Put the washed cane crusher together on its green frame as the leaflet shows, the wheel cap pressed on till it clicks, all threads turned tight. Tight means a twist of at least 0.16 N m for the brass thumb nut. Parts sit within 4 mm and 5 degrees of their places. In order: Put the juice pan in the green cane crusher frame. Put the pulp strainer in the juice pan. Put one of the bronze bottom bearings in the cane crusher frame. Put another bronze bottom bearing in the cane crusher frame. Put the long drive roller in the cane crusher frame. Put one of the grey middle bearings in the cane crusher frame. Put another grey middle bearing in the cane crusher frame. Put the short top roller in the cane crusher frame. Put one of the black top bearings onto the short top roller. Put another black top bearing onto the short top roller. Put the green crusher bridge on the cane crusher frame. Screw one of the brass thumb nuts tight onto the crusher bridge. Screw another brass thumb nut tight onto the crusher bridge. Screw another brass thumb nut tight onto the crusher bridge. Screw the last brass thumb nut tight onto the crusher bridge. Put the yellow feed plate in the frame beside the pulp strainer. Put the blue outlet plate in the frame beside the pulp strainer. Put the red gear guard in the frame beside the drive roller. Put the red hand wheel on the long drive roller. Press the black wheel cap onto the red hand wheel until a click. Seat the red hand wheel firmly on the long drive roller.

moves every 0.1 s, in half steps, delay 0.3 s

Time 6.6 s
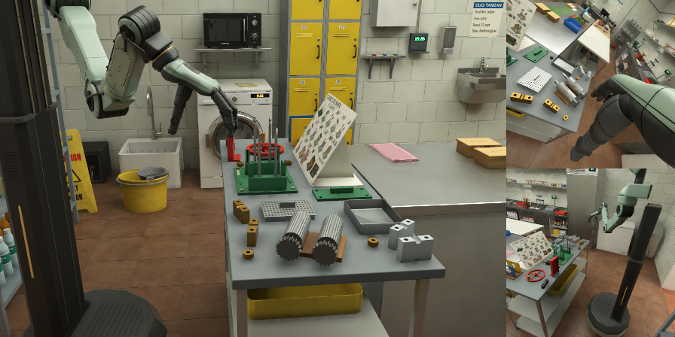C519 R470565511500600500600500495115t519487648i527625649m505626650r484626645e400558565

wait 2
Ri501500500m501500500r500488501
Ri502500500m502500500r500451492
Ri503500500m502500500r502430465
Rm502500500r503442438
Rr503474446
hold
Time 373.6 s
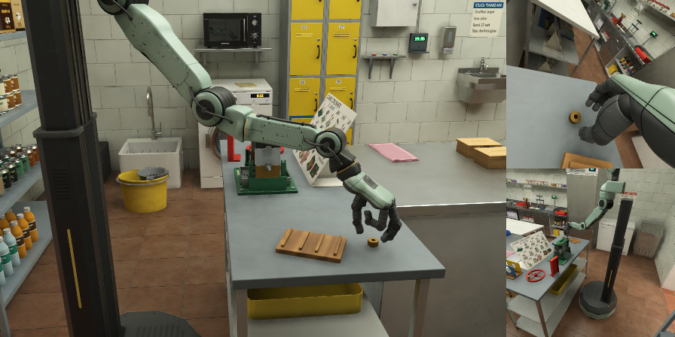C519 R579637520500600500587500450048t519523648i531590650m508590650r487549580e473563565

R503528505t500506500i500493500m500495500
R500516500t500506500i500493500m500495500
R500508500t500505500i500493500m500495500
R500502500t500505500i500493500m500495500
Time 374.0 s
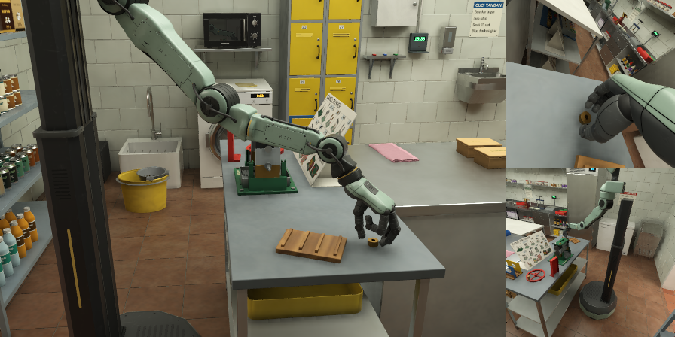C519 R581643524500600500587500450038t519527649i531583650m508585650r487549580e476561566

Rt500506500i500493500m500495500
Rt500501500i500498499m500495500
Rm500495500
Rt501500499m500495500
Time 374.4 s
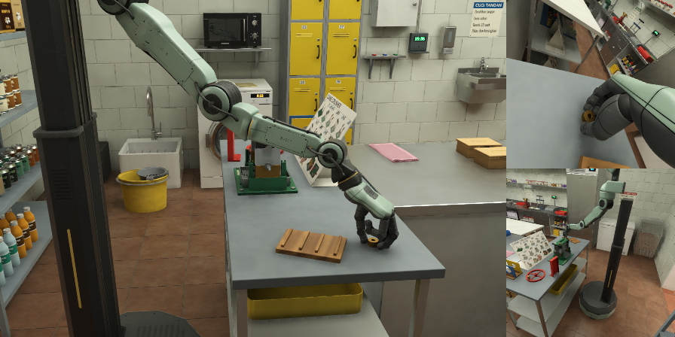C519 R581646524500600500587500450024t519533649i531575651m508578650r487549580e477559565

Rt501508498i499495499m500499499
Rt501513497i499493499m500498498r500500497
Rt501516497i499492499m500497498r500500496
Ri499492498
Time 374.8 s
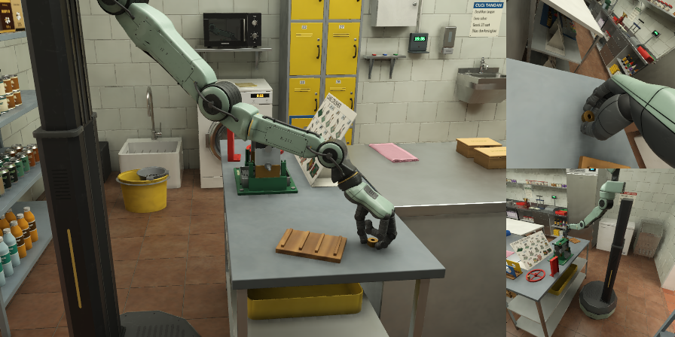C519 R581646524500600500587500450022t519532649i531574650m508573651r487549580e477560565

R500498500m500495498r500500497
R500486500r500500497
R500468498t503513497r500500497
R497450493500502500500r500501497
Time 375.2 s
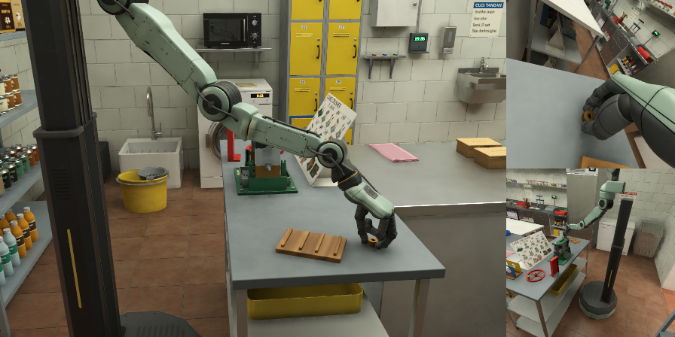C519 R581646524500600500587500450020t518535649i532573651m508574650r487549576e477560565

R490436484500504500500t503514496i498492497r500501497
R485424467500506500500t503515496i498491497m500494497r500501497
R479418454500508500500r500501497
R477414445500510502500
